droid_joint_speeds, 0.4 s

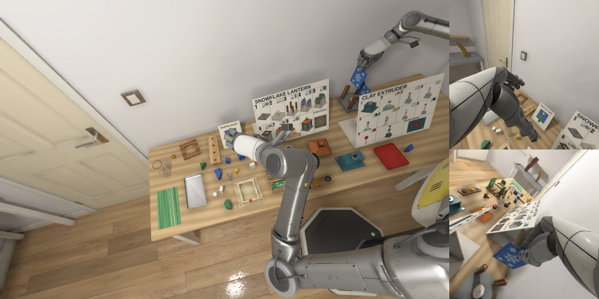R joints 7 70 -4 95 102 -67 -59, 536 -533 1072, 10 1 -100, 49 87 6, 0, tips 17 44 134, 18 57 135, 7 49 68, -12 46 60. L joints 22 36 -17 138 15 -89 90, 607 223 1259, 45 -52 -72, -83 -55 -11, 104, tips 9 10 133, 25 -112 135, 6 -113 135, -11 -113 131. Torso joints 927. Base. Camera 312 490 1853, 45 -25 -86, -68 -72 -15

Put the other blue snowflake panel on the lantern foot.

[0.00, -0.14, -0.06, -0.26, -0.08, 0.07, -0.16, 1.00, 0.000, 0.000, 0.000, 0.000, 0.000, 0.000, 0.000, 0.000, 0.000, 0.000, 0.000, 0.000, 0.00, 0.00, 0.00, 0.00, 0.00, 0.00, 0.00, 0.00, 0.000, 0.000, 0.000, 0.000, 0.000, 0.000, 0.000, 0.000, 0.000, 0.000, 0.000, 0.000, 0.000, 0.000, 0.000, 0.000]
